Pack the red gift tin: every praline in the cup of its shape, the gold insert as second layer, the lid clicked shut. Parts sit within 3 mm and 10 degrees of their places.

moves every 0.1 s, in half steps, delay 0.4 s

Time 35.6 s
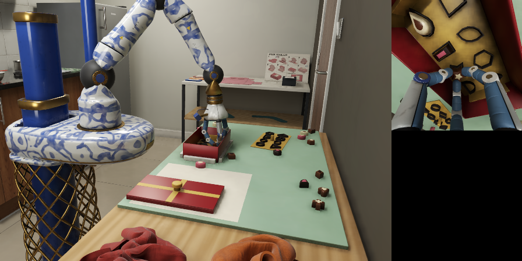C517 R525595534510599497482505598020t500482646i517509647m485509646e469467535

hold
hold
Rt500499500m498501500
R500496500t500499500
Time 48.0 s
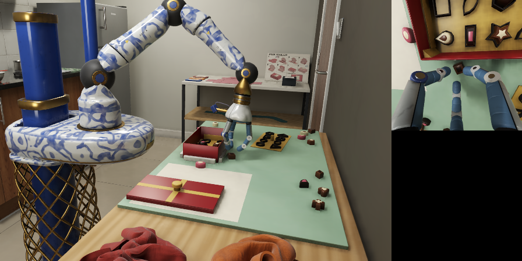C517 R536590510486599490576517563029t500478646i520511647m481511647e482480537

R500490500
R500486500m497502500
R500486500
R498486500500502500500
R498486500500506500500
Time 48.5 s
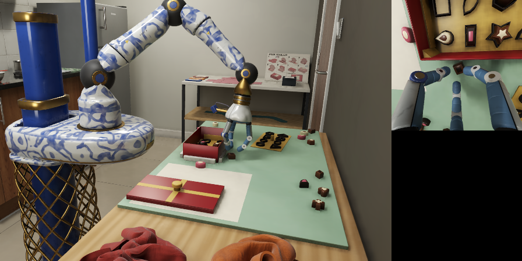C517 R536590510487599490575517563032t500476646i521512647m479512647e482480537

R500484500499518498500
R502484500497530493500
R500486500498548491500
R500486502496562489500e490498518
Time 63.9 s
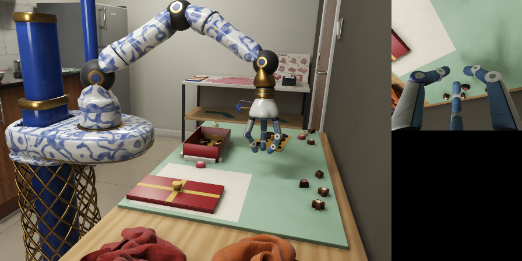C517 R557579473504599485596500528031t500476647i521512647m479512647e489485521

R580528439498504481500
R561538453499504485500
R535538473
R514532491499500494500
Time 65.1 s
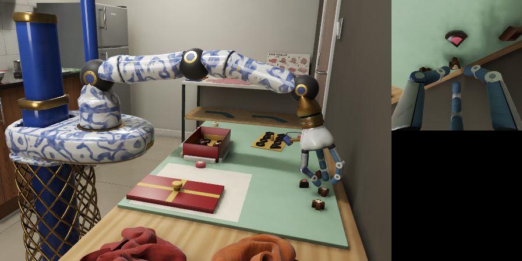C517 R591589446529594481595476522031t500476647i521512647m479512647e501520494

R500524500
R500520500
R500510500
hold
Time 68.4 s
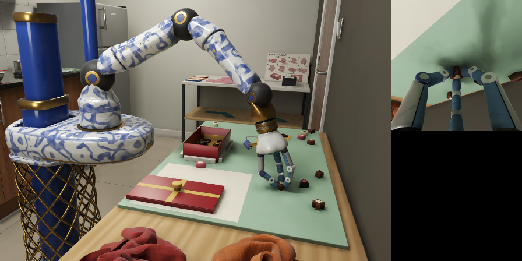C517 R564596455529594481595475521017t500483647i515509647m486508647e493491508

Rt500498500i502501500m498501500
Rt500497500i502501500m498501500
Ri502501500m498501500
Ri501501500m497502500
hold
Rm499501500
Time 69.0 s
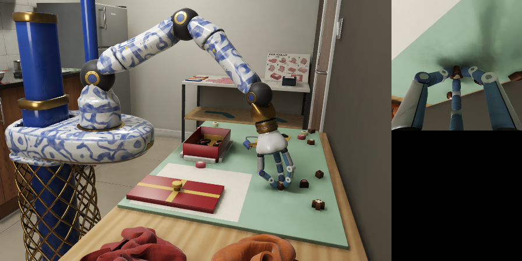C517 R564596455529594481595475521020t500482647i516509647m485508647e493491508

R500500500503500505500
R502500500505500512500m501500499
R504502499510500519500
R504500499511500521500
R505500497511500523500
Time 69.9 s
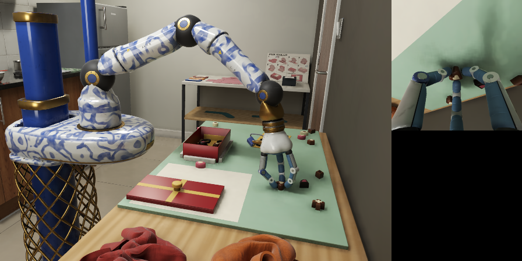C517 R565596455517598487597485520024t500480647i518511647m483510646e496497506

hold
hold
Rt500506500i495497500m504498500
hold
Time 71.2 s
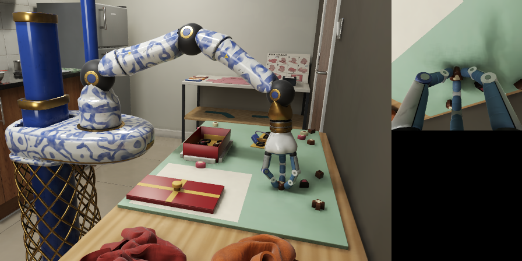C517 R565597455509599491598493519018t500484647i515509647m485509647e498502503

R474448549498478500500e469436542
R466460564498464500500e461430544
R461472571497454497500
R460482575497444497500
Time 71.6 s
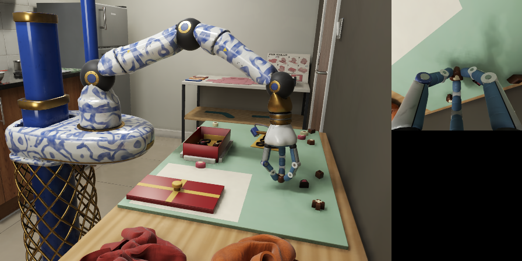C517 R564589456509599491597493521018t500484647i515509646m485509646e496497505

R459486577497434497500
R460490575499428496500
R460492575499426496500
R460494575499426496500
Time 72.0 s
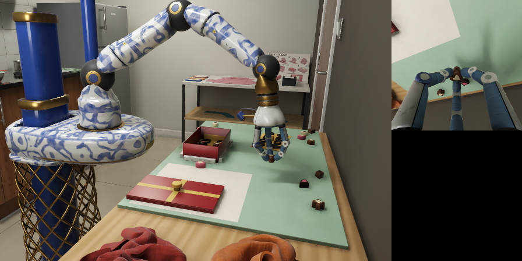C517 R557580468514599491589492545018t500484647i515509646m485509646e488482514

R462494575499426494500e455466491
R462496575501426494500
R460496575503426495500
R460498573503426495500
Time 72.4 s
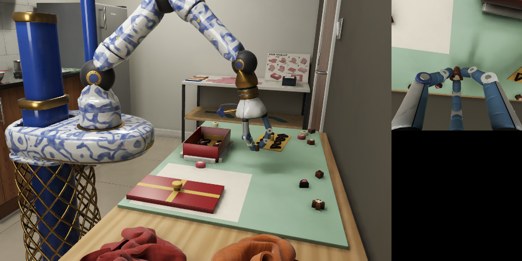C517 R549578485521598498555491583018t500484647i515509646m485509646e476470514

R462498573505426495500
R464498576505426497500
R462500573505426497500t500504498i497498499
R462502573507426497500e497498493
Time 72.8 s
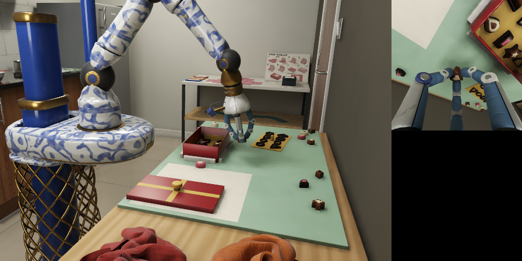C517 R540577502523597510503490599018t500484647i515509646m485509646e467463512

R464502574509426498500
R464504576507430497500
R462506575507438497500e509506488
R462508575506448499500e512510482
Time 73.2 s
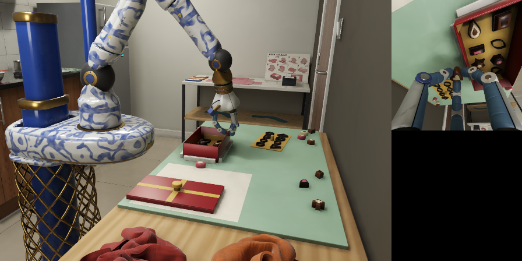C517 R532577518518596523450489586018t500484647i515509646m485509646e463461508

R464512574506458501500e514512483
R466522566504468501500e522516485
R473536551502480500500e531524483
R484546531502490500500e536530478
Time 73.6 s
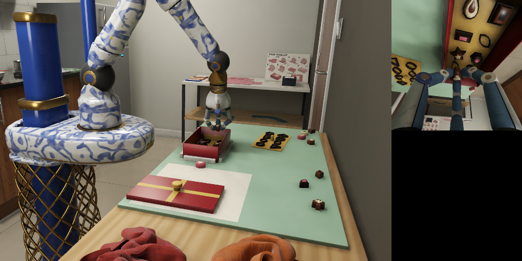C517 R523578535505594533414487549018t500484646i515509647m485509646e464461507

R492548515e537532476
R497540503e530528478
R500528500e520520484
R500516500
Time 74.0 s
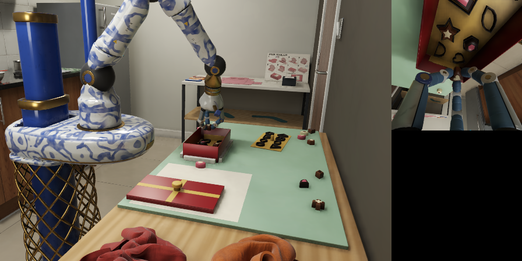C517 R516582547496594535405486528018t500484646i515509647m485509646e468465504

R500506500
hold
hold
R502500499
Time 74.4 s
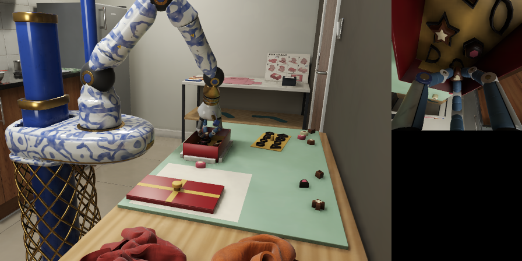C517 R515592550495593536404486525017t500484646i515509647m485509646e475471500

R503500497500500502500e503504495
R501500496497500503500e504506491
R500502498
R500504500
R500506500
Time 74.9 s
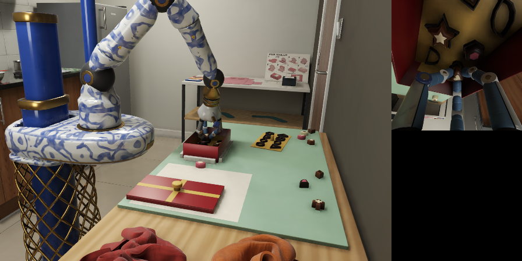C517 R515593550495593536404486525018t500484646i515509647m485509646e475472499

R500508500
R498508500
hold
hold
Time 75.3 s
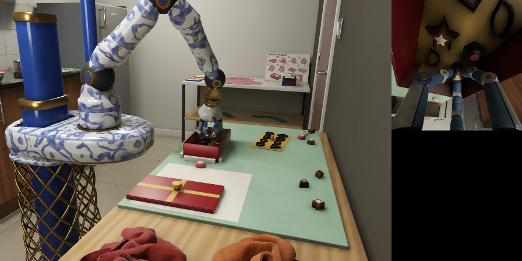C517 R516594550494594534404485525018t500484646i515509647m485509646e476473498

hold
R500500500
hold
hold
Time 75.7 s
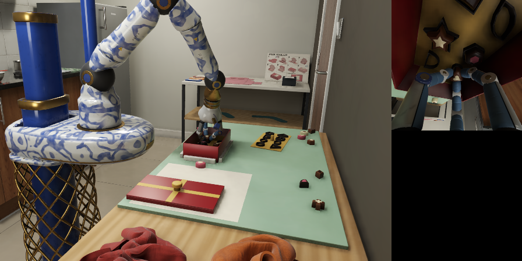C517 R515595549494594534404485525017t500484646i514509646m485509646e477473498

hold
R500500500
hold
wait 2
Rt500502499i499498499m503498499
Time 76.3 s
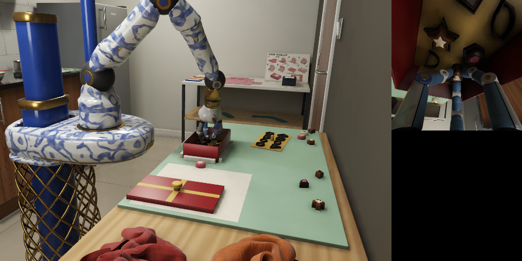C517 R515595549494594534404484525017t500484646i514509646m485509646e477473498

Rt500501500i500499500m501499500
Rt500499500i501500500m499500500
Rt500499500i501501500m499501500
Rt500498500i502501500m498501500
Ri502501500
Ri502501500m498501500
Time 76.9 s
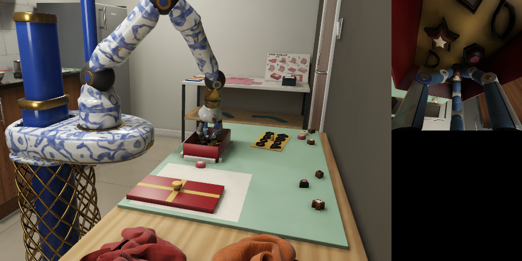C517 R515595549494594534404485525018t500484647i514509646m484509646e477473498

hold
R500496500m497502500
R500484500
R500470502
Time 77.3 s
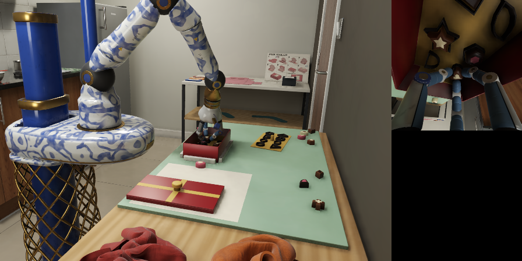C517 R515595549494594534404484525021t500482647i516510646m483509646e477473498

R500462502
R500458500t500499499
R500456498m501499500
R503458497500502500500t500499500
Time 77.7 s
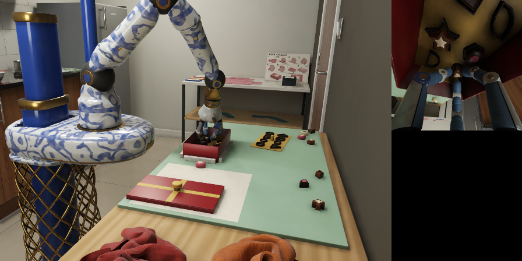C517 R515593549494594534404485525023t500481647i517511646m483510646e476473498

R507460489500508502500
R509464481497514505500i501499500
R512470474496522507500t500499500
R516478469496528509500m500500501
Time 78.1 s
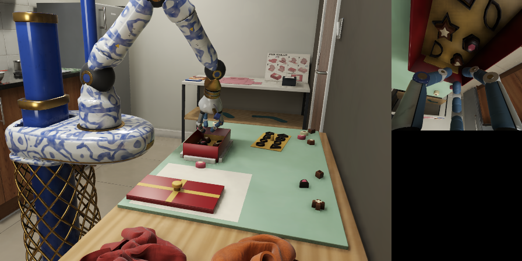C517 R515584549494594534404485525025t500481646i517511646m481511646e471468498

R517484463493536513500
R517488461492544515500
R517490461490554516500
R517492461490560516500
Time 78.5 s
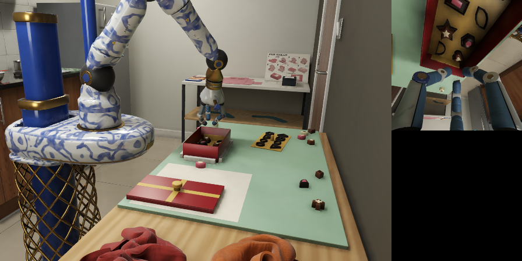C517 R517577546495594533408483535024t500480647i518510646m482510646e465464499

R519494463490566518500
R517494461488572518500
R517494461488574518500
R517494461488574516500
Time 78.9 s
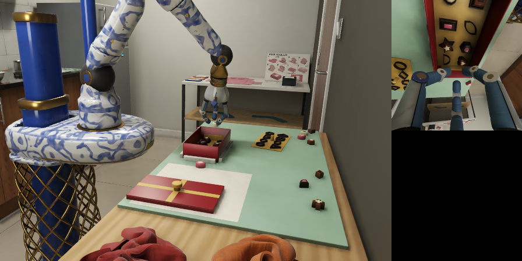C517 R520574539495595530423477559025t500479646i518510646m482510647e464463500

R517496461489574514500
R517496461489574514500
R517498461491574512500
R519498461491576512500
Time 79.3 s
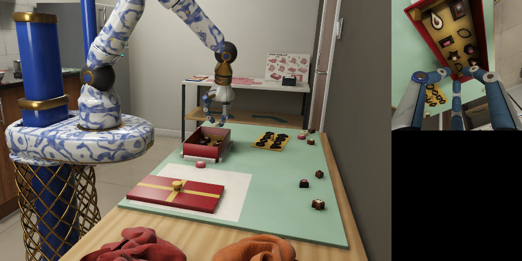C517 R525572529497597524472476593025t500479646i518510646m482510647e463462504

R517498461489576510500
R517498461490576508500
R517498461490576508500
R518498459492576508500
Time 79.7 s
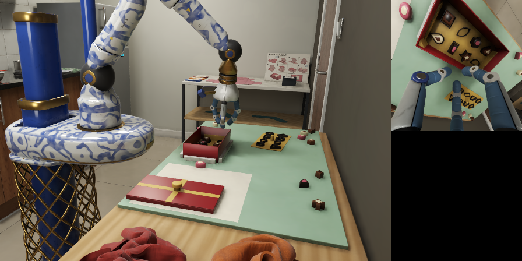C517 R529572520499598518527483595025t500479646i518510646m482510647e464462506

R517498461491576504500
R517498461491576504500
R517498461493576503500
R519500461493576503500
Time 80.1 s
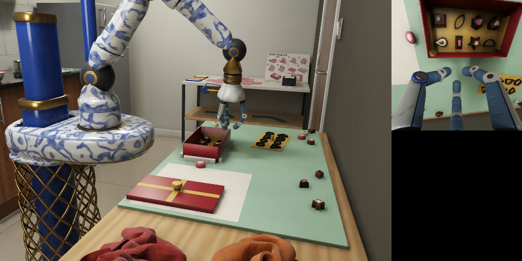C517 R533571512500599512575492565025t500479646i518510646m482510647e466463509

R517498461492576500500e516510520
R517500461492576500500
R517500461492576498500
R518500459493574496500
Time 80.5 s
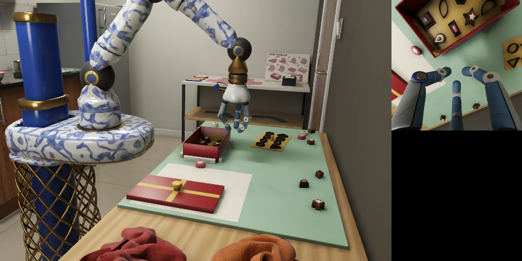C517 R537571503502600506599497515025t500479646i518510646m482510647e468464511

R517502461495566495500
R519502461495558495500
R519504461497550497500
R519504461497544497500
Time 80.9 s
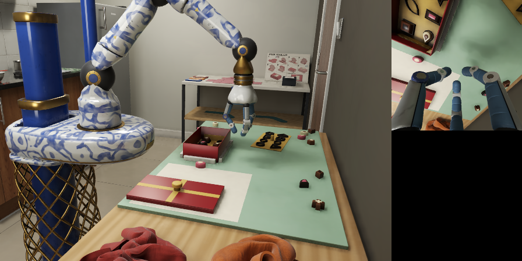C517 R541571495503600500591497459025t500479646i518510646m482510647e472467515

R518508459497534495500
R515512464497526495500
R510516474499516498500
R508516485498510500500
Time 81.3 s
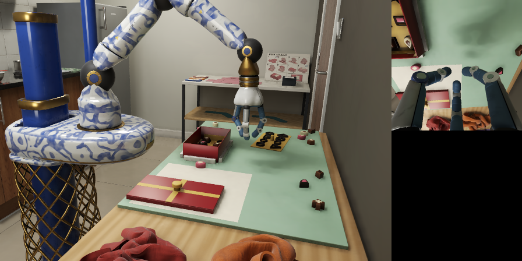C517 R545571486504600495564493424025t500479646i518510646m482510647e476470516

R504510493
hold
hold
hold
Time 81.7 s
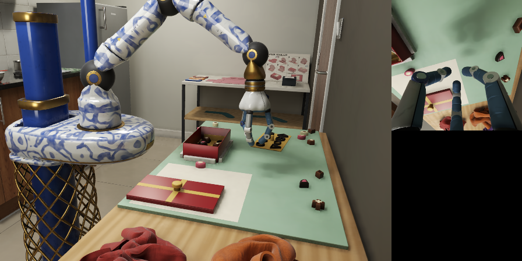C517 R548574479505600493547491412025t500479646i518510646m482510647e480474515

R500500500
B500504500
B500509500
B500516500
B500522500
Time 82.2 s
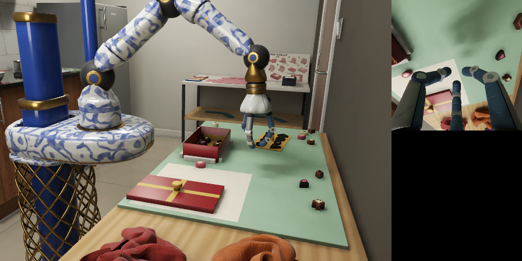C517 R549575478505600492545490411025t500479646i518510646m482510647e481475515

B500528500
B500533500
B500538500
B501542500
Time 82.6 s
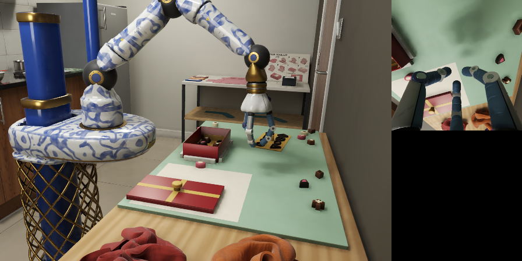C517 R550575482505600492545490411025t500479646i518510646m482510647e482475518

B501546500
B500550500
B500552500
B500554500
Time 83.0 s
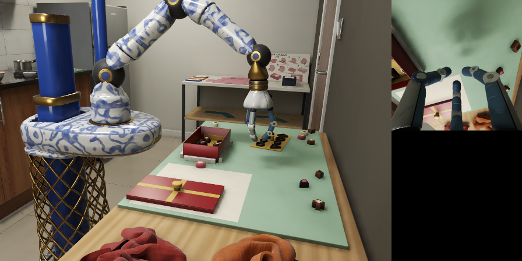C517 R553575494505600492545490411025t500479646i518510646m482510647e486475531

B500555500
B500556499
B501555500
B501554500
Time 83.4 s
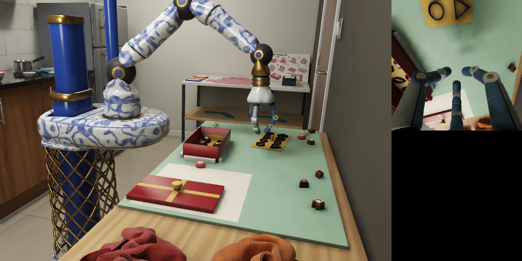C517 R560575517505600492545490411025t500479646i518510646m482510647e492475551

B500552500
B500550500
B500547500
B500543500
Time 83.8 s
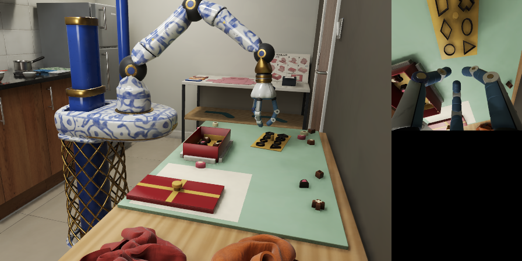C517 R567575540505600492545490411025t500479646i518510646m482510647e499475574

B500538500
B501533500
B501528500
B500523500
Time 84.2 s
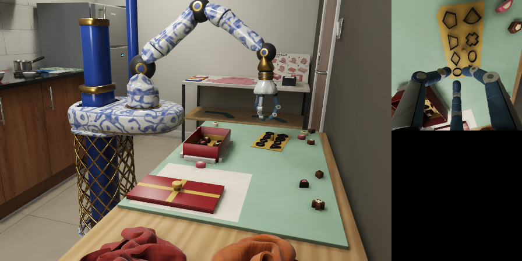C517 R573575560505600492545490411025t500479646i518510646m482510647e505475595

B500517500
B500511500
hold
hold
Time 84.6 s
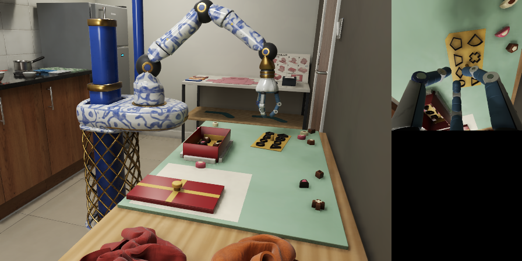C517 R577575572505600492545490411025t500479646i518510646m482510647e509475609

hold
hold
hold
R507486497t500499500i501501500m499501500
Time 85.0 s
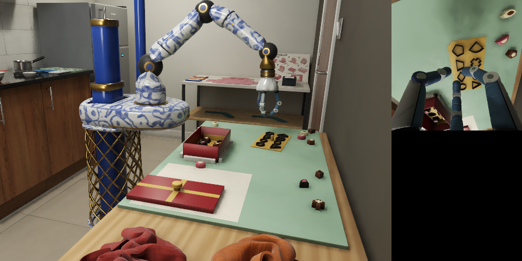C517 R578575577505600492545490411025t500479646i518510646m482510647e511475614

R522474495
R554476488498500500500
R587486480497500497500
R608502476495500497500
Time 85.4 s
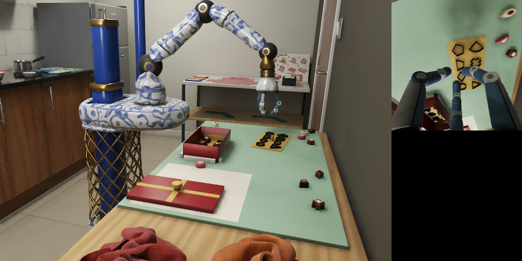C517 R578575577505600492545490411025t500479646i518510646m482510647e510475614

R613518475495498495500
R604536477495498495500
R591550480495500495500
R565562487
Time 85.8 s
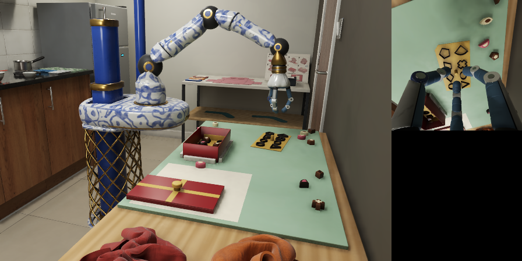C517 R592571574506599490545488412027t500478647i519511646m481511647e516481612

R539568493497498495500
R519556496497498495500
R509538498
R502520499
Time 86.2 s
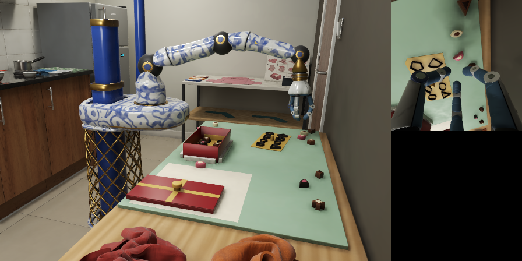C517 R612579570507599486546485412027t500478647i519511646m481511647e529507604

hold
hold
hold
R502504500
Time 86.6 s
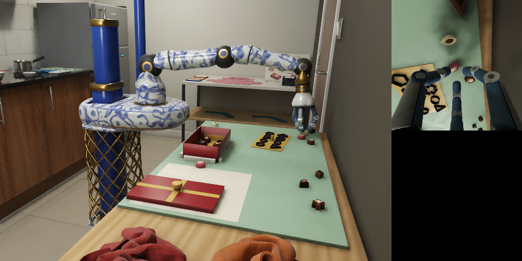C517 R616589569509598485546483413027t500478647i519511646m481511647e532521600

R502512499
R502520499
R500524498
R500522500
